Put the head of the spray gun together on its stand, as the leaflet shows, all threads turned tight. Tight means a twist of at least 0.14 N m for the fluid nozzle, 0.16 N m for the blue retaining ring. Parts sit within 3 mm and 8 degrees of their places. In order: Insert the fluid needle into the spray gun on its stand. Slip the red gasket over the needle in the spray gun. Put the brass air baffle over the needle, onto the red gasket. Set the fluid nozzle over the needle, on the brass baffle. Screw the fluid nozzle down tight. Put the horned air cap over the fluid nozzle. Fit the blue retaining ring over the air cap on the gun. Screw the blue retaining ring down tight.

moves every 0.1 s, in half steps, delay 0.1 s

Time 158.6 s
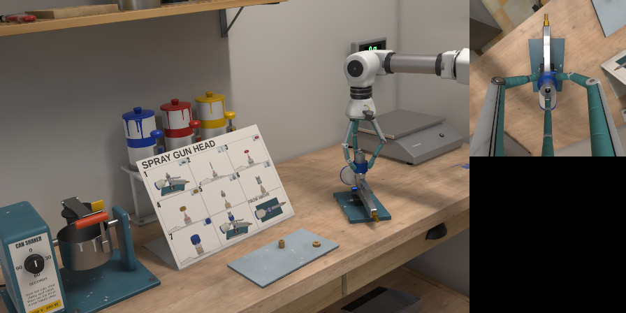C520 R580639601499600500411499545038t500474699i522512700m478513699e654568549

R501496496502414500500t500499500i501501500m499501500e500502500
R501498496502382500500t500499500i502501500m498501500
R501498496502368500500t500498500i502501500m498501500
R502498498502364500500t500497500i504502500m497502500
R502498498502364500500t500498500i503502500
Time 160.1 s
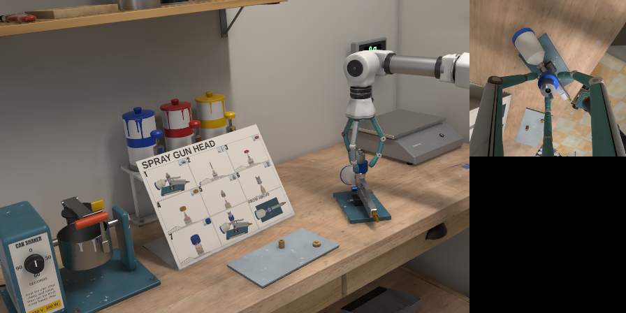C520 R580639601499600500557500418050t500468699i527515700m473516700e654571550

R499496496502364502500
R499496496502364502500
R499496496502364502500
R500498498502364500500
R500498498502362500500
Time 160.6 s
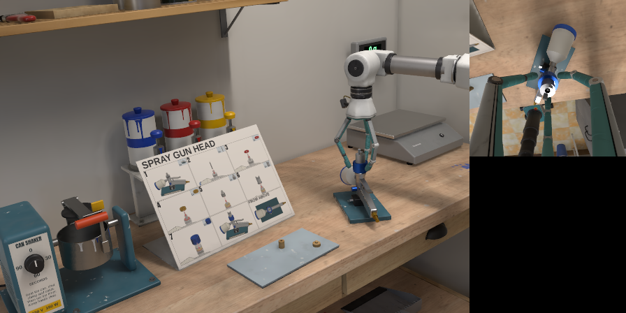C520 R580639601498600500600502502050t500468699i527515700m473516700e654572550

R499496496504362499500
R501496496502362500500e498504500
R501496496502364500500
R501496496502364500500
R499498496502364500500
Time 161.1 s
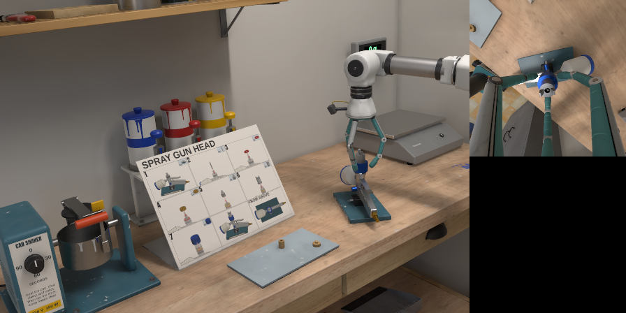C520 R580639602499600500554501584050t500468699i527515700m473516700e654573551

R501498496502364500500
R502496498502370500500
R502496498502406500500
hold
R499498496
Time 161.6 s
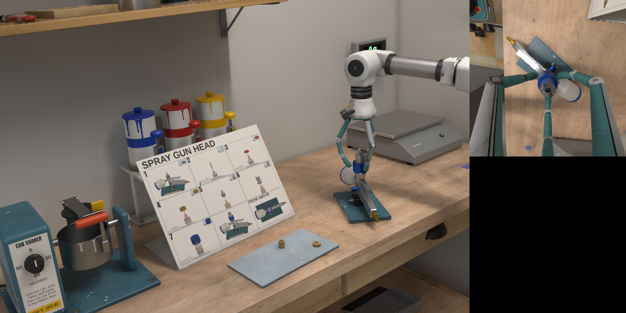C520 R580639602499600500471499596050t500468699i527515700m473516700e655575551

hold
hold
hold
Rt500505500i495498500m504497500
R499496496500502500500
Rt500505500i495497500m505497500
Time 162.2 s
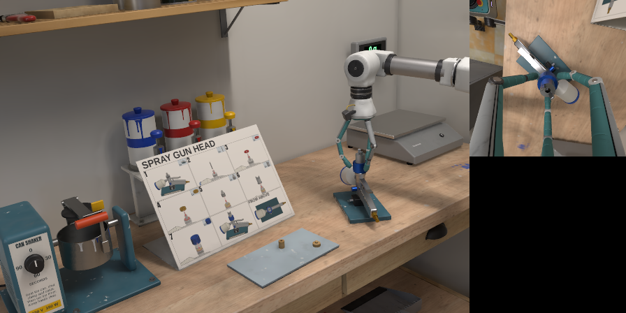C520 R580639601499600500468499595045t500472699i525514700m475514700e655575551

R499496496500510500500t500505500i495497500m505497500
R499496496500546500500t500501500i499499500m501499500e498494498
R499498496500588500500t500504499i494497498m506496498
R499498496498618500500t500509497i488494496m511492496
R501498496498632500500t500511497i485493495m515490495
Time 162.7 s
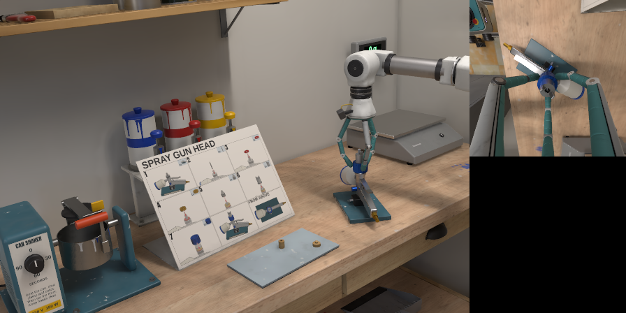C520 R579639601499600500497499600039t500474699i522512700m477514700e654574551

R501496496498636500500t500509498i487495497m512490496
R501496496498636500500t500506498i490496497m510491496
R501496496498636500500t500507498i489496497e498494498
R501496496498636500500t500508498i487495496m511490496
R501496494500638500500t500510498i485495496m512489496
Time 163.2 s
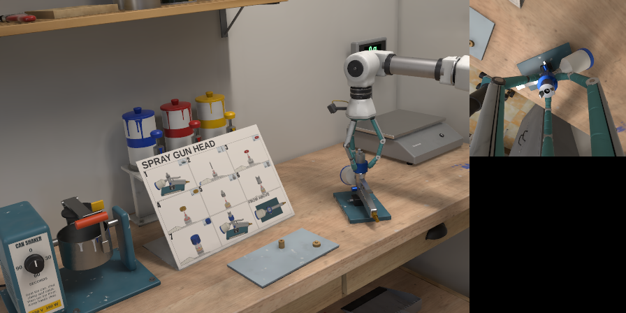C520 R580640602499600500581501559038t500475699i522512699m478514699e654573551

R499496494500638500500m513488496
R499496494498636500500
R499496494498636500500i485495496
R499496494498636500500
R499496494498638500500
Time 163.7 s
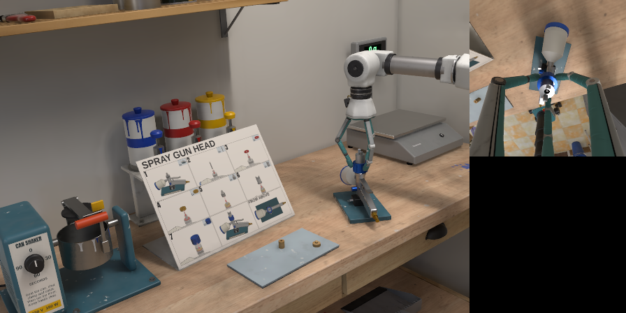C520 R580640602499600500594501466038t500475699i521512699m478514699e654572550

R499496494498638502500e500496500
R497496495500636502500
R497496495500636500500
R497496495498636500500
R497496497498638500500
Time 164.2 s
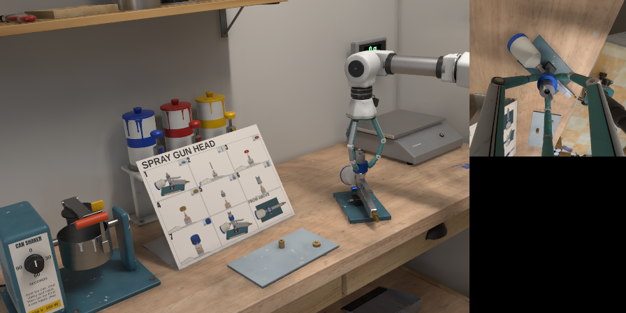C520 R580640601499600500524501403038t500475699i521512699m478513700e655571550

R497496497498638502500
R497496497498636500500e494496499
R497496497498636500500
R498496498498636500500
R498496498500638500500
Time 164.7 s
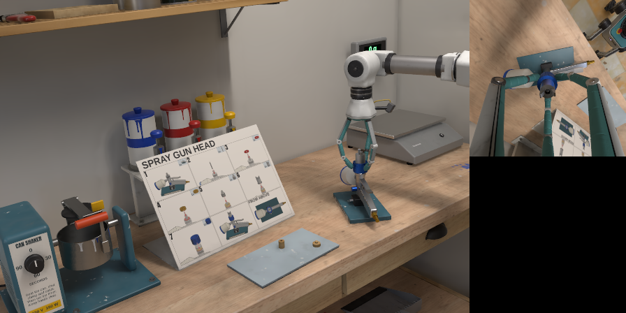C520 R580640601499600500432499426038t500474699i521512699m478513700e654570550

R498496498500638502500i485496496m513488495
R498496498500638500500e496496499
R500496498498636502500
R500496500498630500500
R500496500500594500500
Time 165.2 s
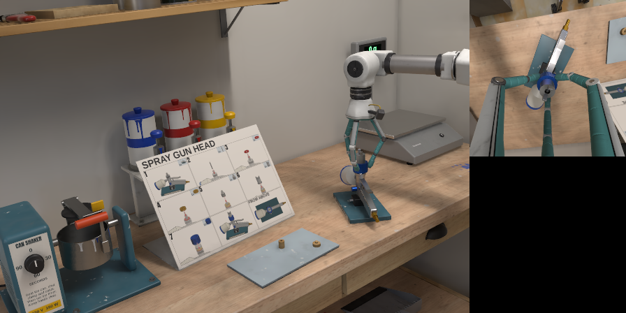C520 R580640601499600500401499515038t500474699i520512699m477513700e654569550

R500496500500552500500
hold
hold
hold
R502496498
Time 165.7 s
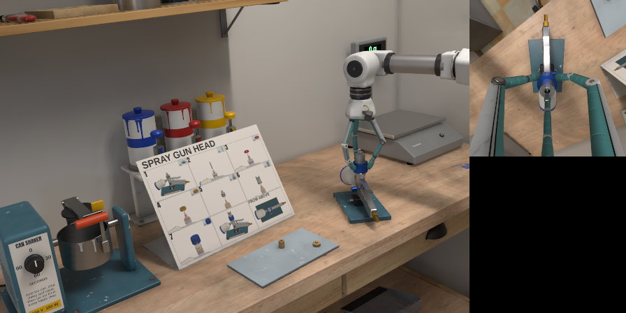C520 R579640601499600500411499546038t500474699i520512699m477512700e654568550

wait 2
Rt500505499i493497498m507494498
R502496498502490500500t500499500i500499500m501500500
R502496498502454500500i501501500m499500500
R502496498502412500500t500499500i501501500m499501500e498502500
R502498498502382500500t500498500i501501500m498501500
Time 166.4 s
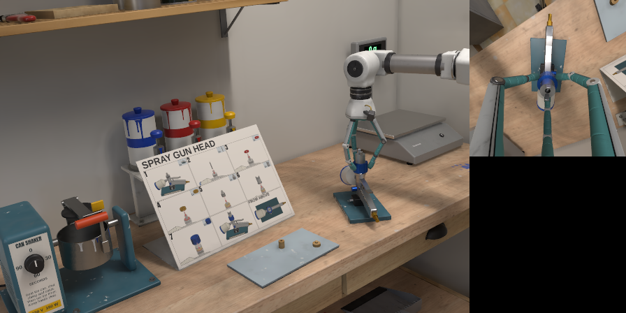C520 R580640601499600500406499533041t500473699i522514700m476513700e654568550

R500498498502368500500t500497500i502501500m497502500
R499498496502364500500i503502500m497502500
R499496496502364500500
R501496496502364500500t500499500i503501500
R501496496502362500500
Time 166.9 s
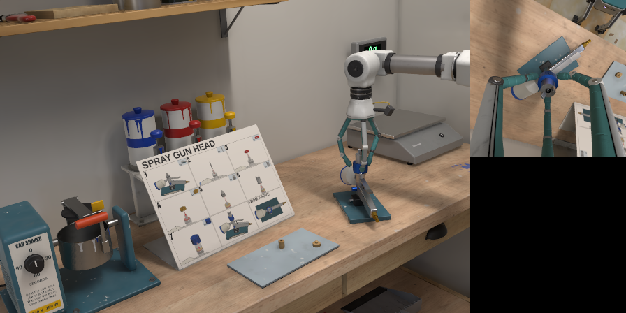C520 R580640602499600500417499444049t500470699i526516700m472515700e654569550

R501498496502362500500e497508503
R499496496502362500500
R499496496502364500500
R499496496502364500500
R499498496502364500500
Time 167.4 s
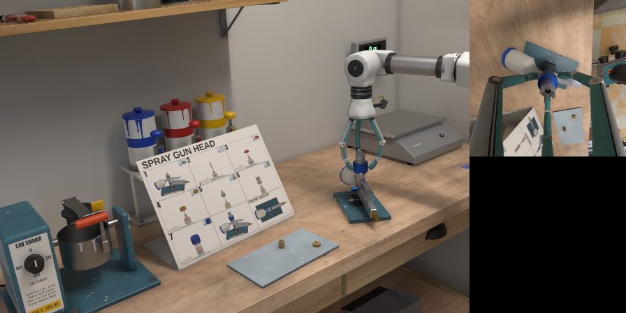C520 R580639601499600500501500400050t500469699i527516700m472515700e654571550

R499498496502362500500e496504501
R499496496502362500500
R499496496502362500500
R501496496502364500500
R502498498502364500500
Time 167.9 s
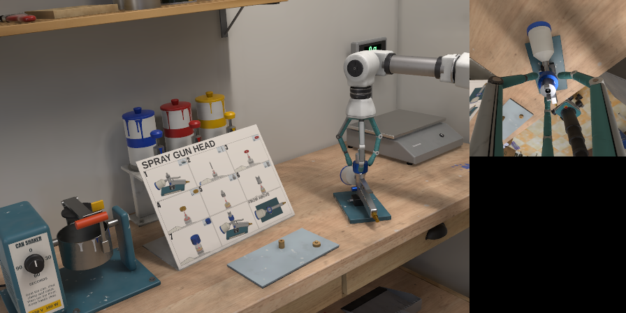C520 R580639601499600500584501446050t500469699i527516700m472515700e654571550

R499496496502364502500
R499496496502364502500
R499496496502362500500
R502496498502362500500e496504501
R501496496502362500500
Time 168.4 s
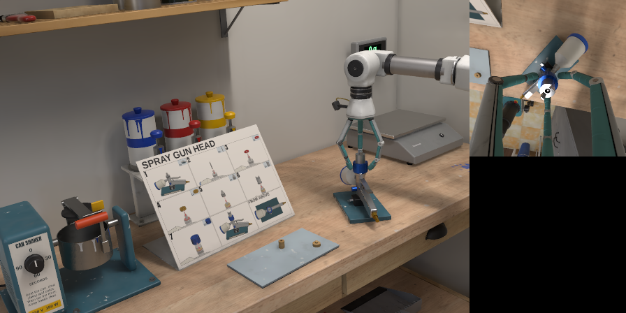C520 R580639601499600500592501540050t500469699i527516700m472515700e654573551

R499496496502364500500
R499496496502364500500
R499498496502364500500
R499498496502362500500
R501498496502370500500e500504500
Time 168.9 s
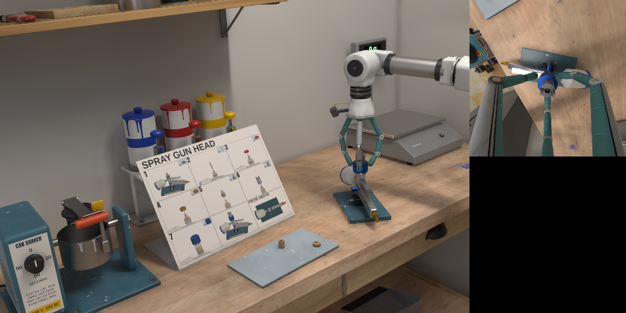C520 R579639601499600500518500598050t500469699i527516700m472515700e654574551

R502496498502406500500
hold
R499496496500482500500
R499498496
hold
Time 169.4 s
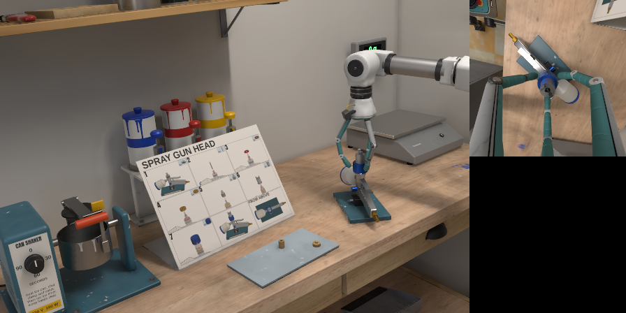C520 R580639601499600500467499595050t500469699i527516700m472515700e654574551

hold
Rt500505500i495497500m505497500
R501496496500502500500
R501496496500504500500t500505500i495497500m505497500
R501496496500512500500t500505500i495497500m506497500
R499498496500546500500t500500501i499499500m501500500
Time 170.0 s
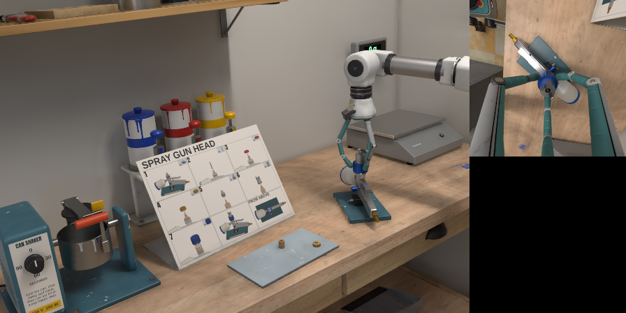C520 R580639601499600500469500595040t500474700i522513700m477513700e654574551

R500498498500588500500t500505498i493496497m508495497
R500498498500620500500t500510497i486493495m514490495
R499498496498634500500t500515495i481491494m518487493
R501496496498638500500e498494498
R501496496498638500500
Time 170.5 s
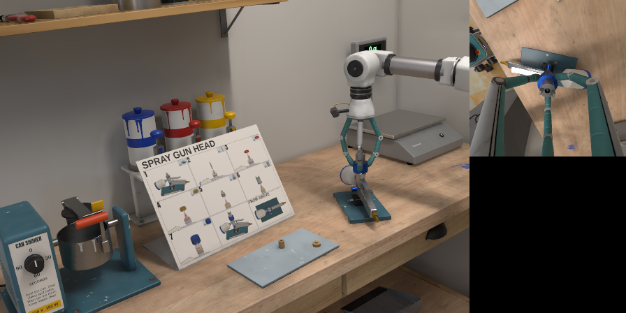C520 R580640601499600500536500593037t500476699i521512699m478513700e654574551

R501496496500638500500t500513497
R499496496500638500500
R501496496498638500500
R499496496498638502500
R499496496498640500500
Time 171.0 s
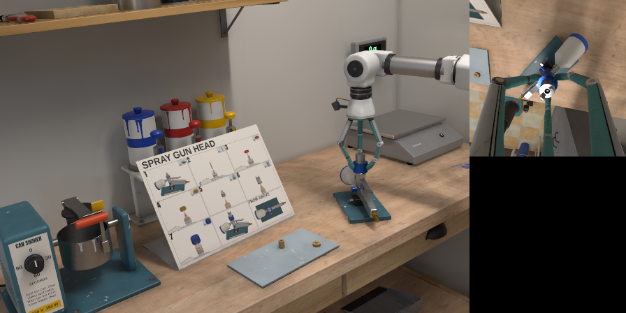C520 R580640602499600500598501521037t500475699i521512699m479513699e654573550

R499496496498640500500e500496498
R499496496498640500500t500513496i482492494m516487494
R499496496500638500500
R499496494500638500500
R499496494498638500500
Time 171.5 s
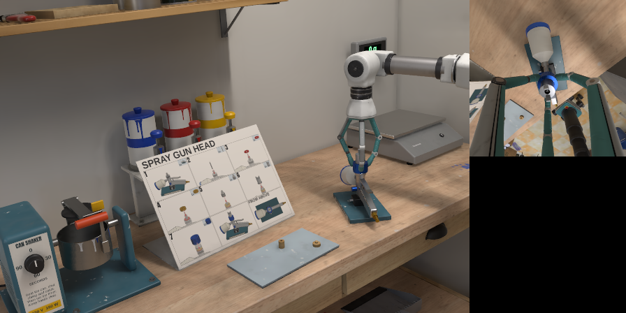C520 R580640602499600500571501430037t500476699i521512699m478513700e654572550

R499496496498638502500
R499496496498638502500e500492498
R499496496498638500500
R497496497498636500500
R497496497498620500500i482493495m516486494
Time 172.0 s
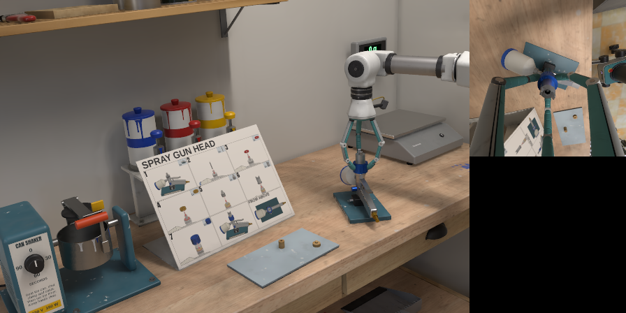C520 R580640601499600500480500402037t500475699i521511699m479513699e654570550

R499496496500602500500i480495494
R501496496500588500500i478497494m512484494
R501496496500584500500
R499496496500582500500t500514496i477501495m511480494
R498496498500582502500i478505496m510476494
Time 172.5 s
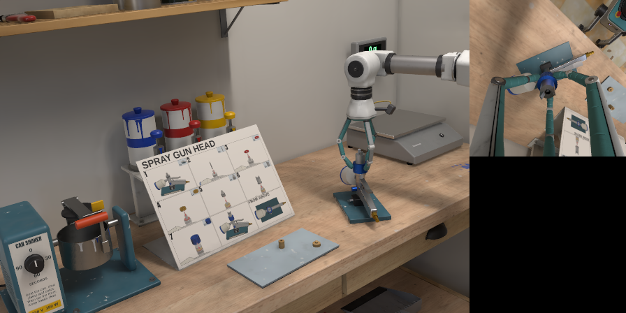C520 R580640601499600500422499438036t500475699i523505698m482518699e654570550

R498496498500580502500
R498496500500578502500i479507496
R502496498498556500500i477501494
R502496498i483494494m510480494
Ri484489494m513486494
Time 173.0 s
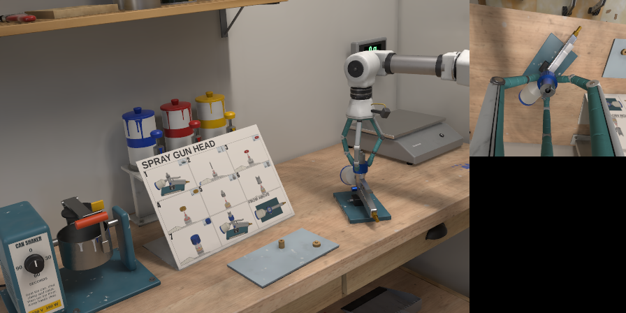C520 R580640602499600500401499483037t500475698i518517699m477508699e654569550

Ri484488494m515489495
hold
Ri484488494m515491495
hold
Rt500510498i488490496m512493497
Rt500503499i496497499m504497499
Rt500499500i500501500m499500500
R501498496500498500500t500499500i501501500m499500500
R501494496t500498500i501501500m499500500
R499476496500500500500t500498500i502501500m498500500
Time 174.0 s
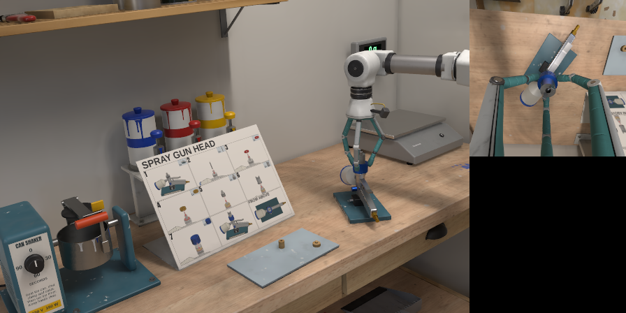C520 R580640601499600500401499485041t500473699i520517700m476510700e654569550

R499452496t500494500i506502500m494504500
R499422496502504498500t500489501i512504500m490509500e482470494
R499404494502500498500t500485501i515505500m488511500e479460490
R493400485510492498500t500488501i513504500m490509500
R486410474518480500500t500494500
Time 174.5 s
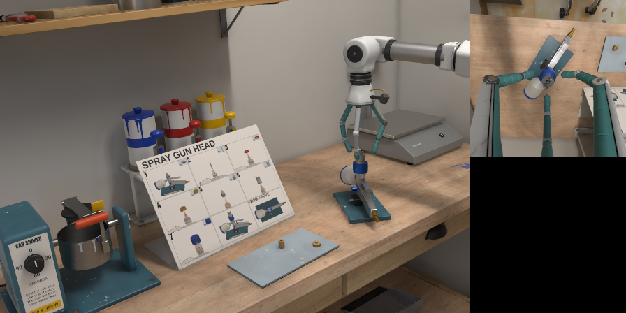C520 R580627601499600500401499486071t500457700i535522700m463520700e653565549

R481434461529468502500
R480456453538460504500
R477476448542454505500
R474484446544452505500
R474488446544450505500
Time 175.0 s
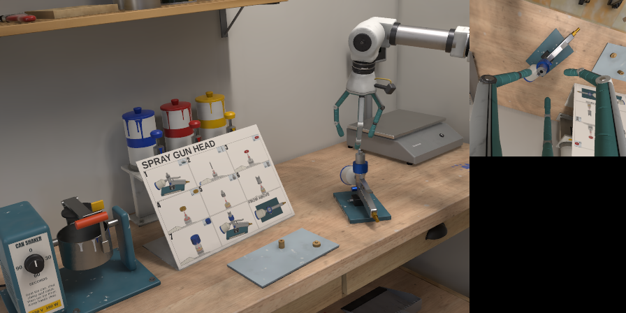C520 R575616595494597523408504462080t500454700i540523700m460523700e660558546

R472488447542450505500
R475490448542452505500
R475490448542452507500e557508488
R477492448544452507500
R477492450542452505500
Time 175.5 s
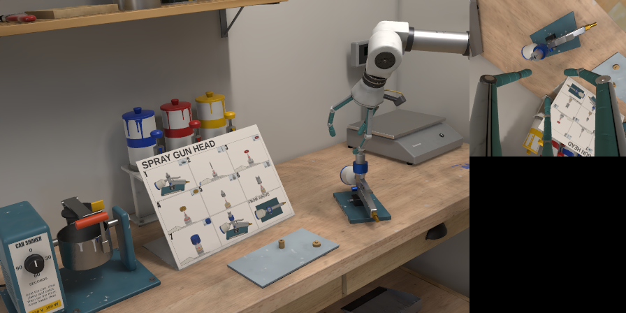C520 R569614587478585548426517435080t500454700i540523700m460523700e672558543

R480492453540456504500
R481494461533462503500
R488494474523474503500
R495496485
hold
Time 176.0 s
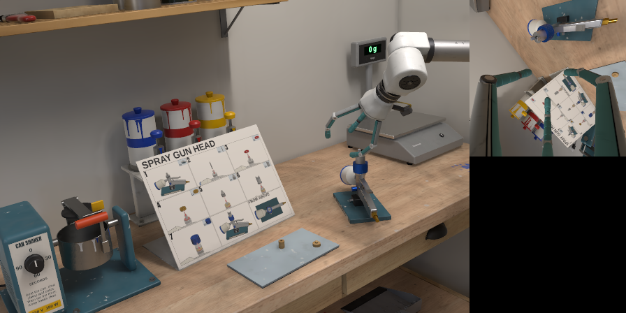C520 R564612580461571559445533423080t500454700i540523700m460523700e680561542

hold
hold
hold
hold
hold
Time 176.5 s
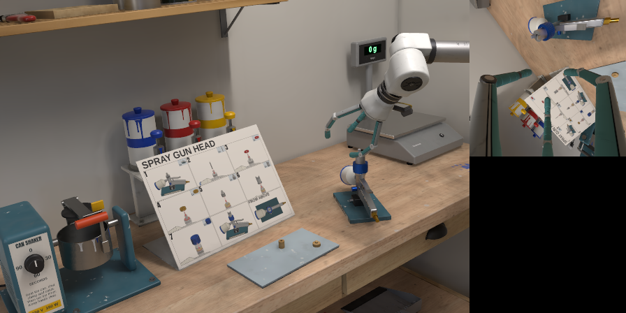C520 R564612580460570559445533423080t500454700i540523700m460523700e681562541

hold
hold
hold
hold
hold
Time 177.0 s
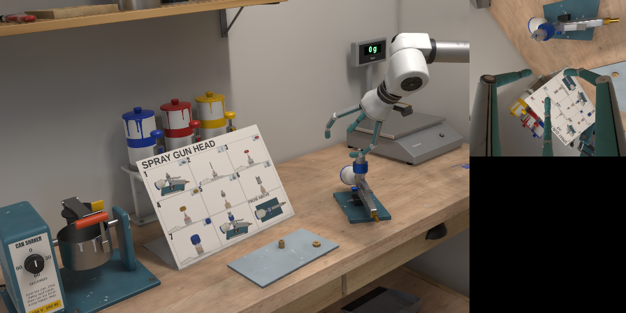C520 R564612580460571559445533423080t500454700i540523700m460523700e681562542

done
